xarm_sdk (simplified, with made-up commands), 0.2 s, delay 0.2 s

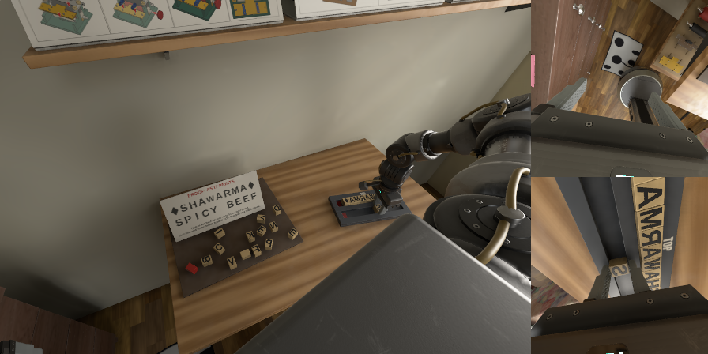R 279 -685 37, -5 -11 -99, 91 -42 0, 33. L 399 345 203, 0 0 -100, 0 -100 0, 110. Base. Head -35 47. Camera 116 -46 744, 56 -39 -73, -57 -82 0
right.set_servo_cartesian([278.9, -684.8, 36.8, -180.0, 6.9, 64.9])
right.set_gripper_position(253)
left.set_servo_cartesian([399.5, 345.2, 203.4, 180.0, 0.0, 0.0])
left.set_gripper_position(850)
base.move(0.0, 0.0, 0.0)
head.move(-34.9, 47.1)

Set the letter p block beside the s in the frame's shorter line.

right.set_servo_cartesian([278.5, -685.2, 44.5, -180.2, 6.9, 64.8])
right.set_gripper_position(339)
left.set_servo_cartesian([399.1, 345.1, 203.6, 180.0, 0.0, 0.0])
